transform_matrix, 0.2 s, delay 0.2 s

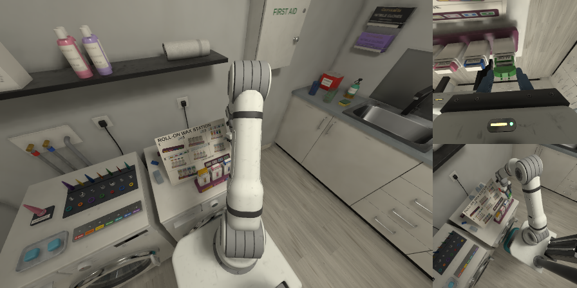R 427 -258 176, -39 -2 -92, 3 -100 1, 49. Base. Camera -4 113 787, 62 -32 -71, -46 -89 0
matrix: 0.921 0.025 -0.389 0.427 0.019 -1.000 -0.019 -0.258 -0.389 0.010 -0.921 0.176; gripper: 0.049
base: 0.000 0.000 0.000

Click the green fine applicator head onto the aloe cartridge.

matrix: 0.921 0.025 -0.389 0.425 0.019 -1.000 -0.019 -0.258 -0.389 0.010 -0.921 0.162; gripper: 0.040
